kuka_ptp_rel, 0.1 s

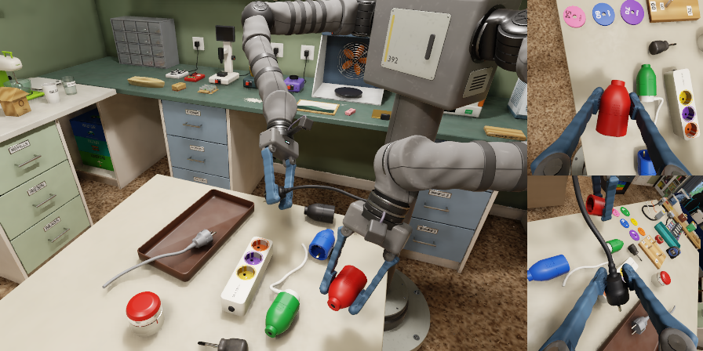R joints 93 18 -122 96 15 -19 47, 607 113 911, 46 71 -54, 78 -3 62, 26. L joints 63 55 -73 96 -147 81 41, 631 348 862, 42 3 -91, 33 -94 12, 41. Camera 956 603 1345, -45 -72 -53, -85 53 1

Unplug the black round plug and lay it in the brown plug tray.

R: PTP_REL {A1 -0.25, A2 0.66, A3 -0.01, A4 -0.97, A5 3.20, A6 -1.76, A7 2.99}
R: GRIP(0.0)
L: PTP_REL {A1 -1.53, A2 -1.29, A3 -0.58, A4 -1.54, A5 -2.48, A6 -0.77, A7 2.28}
L: GRIP(31.8)
